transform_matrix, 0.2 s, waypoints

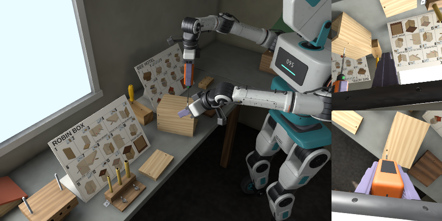R 565 -132 342, -1 0 -100, -37 -93 0, 42. L 658 68 313, 37 -60 -71, 85 52 0, 0. Base. Camera 922 884 985, -19 -77 -61, -97 24 -1
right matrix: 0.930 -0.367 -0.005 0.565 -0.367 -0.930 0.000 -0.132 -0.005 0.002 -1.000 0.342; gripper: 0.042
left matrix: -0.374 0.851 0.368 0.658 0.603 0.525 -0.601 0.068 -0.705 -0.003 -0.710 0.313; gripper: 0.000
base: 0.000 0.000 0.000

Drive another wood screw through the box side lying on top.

right matrix: 0.928 -0.373 -0.008 0.574 -0.373 -0.928 -0.001 -0.137 -0.007 0.004 -1.000 0.326; gripper: 0.032
left matrix: -0.373 0.852 0.366 0.658 0.602 0.523 -0.603 0.068 -0.706 -0.005 -0.709 0.313
